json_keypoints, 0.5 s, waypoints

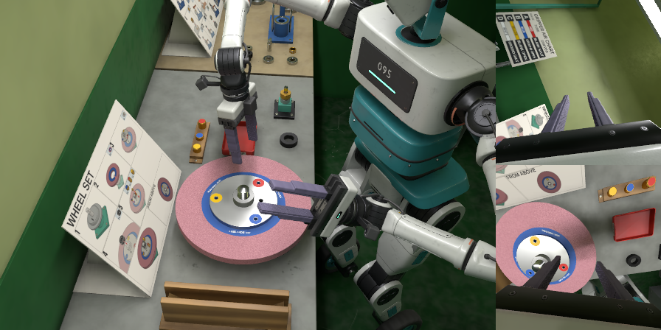R 441 -137 176, -8 13 -99, -78 -62 -1, 88. L 549 182 362, 87 -23 43, -45 -4 89, 45. Base. Camera 881 729 1102, -32 -62 -71, -89 46 1
{"right": {"points": [451.3, -151.6, 294.2, 483.7, -103.1, 176.3, 399.1, -170.1, 174.9]}, "left": {"points": [443.8, 209.9, 310.1, 534.0, 181.1, 390.7, 563.3, 183.9, 332.6]}, "base": [0.0, 0.0, 0.000]}

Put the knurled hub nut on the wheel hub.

{"right": {"points": [352.4, -214.9, 241.8, 330.2, -153.6, 127.5, 304.6, -258.3, 127.2]}, "left": {"points": [443.9, 210.0, 310.2, 534.2, 181.4, 390.8, 563.5, 184.2, 332.7]}}
